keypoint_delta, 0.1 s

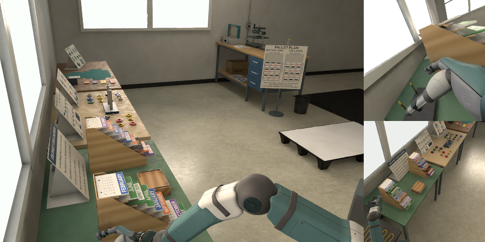R -251 781 764, -85 46 -26, -29 -1 96, 96, tips 15 -12 123, 21 106 124, 4 106 125. Base. Camera 1750, 1 38 92, 100 -2 0

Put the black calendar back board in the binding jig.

R474533499498494498497495497t500500500i500500500m500500500 B500500500
